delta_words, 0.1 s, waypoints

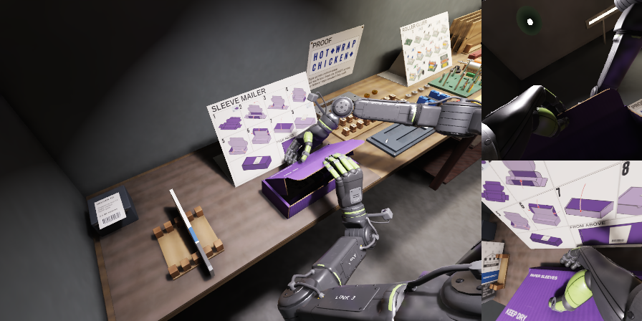R 145 590 619, -50 44 -75, -40 65 65, 74, tips 12 3 124, 21 92 126, 4 92 125, -13 93 122, -28 94 107. L 243 513 529, -32 -9 94, -7 99 7, 0, tips 16 -39 123, 22 -54 125, 4 -51 126, -12 -51 122, -28 -54 110. Base. Camera 1495, -5 69 73, 100 7 0

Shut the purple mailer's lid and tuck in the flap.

R left 1 near 1 tipaway 0 open 1t501499500i500501499m500500500r500500500l500500500 L left 1 down 18 tipaway 4 tipleft 2t501479491i499513495m501507496r501503499l502506498 B500500500
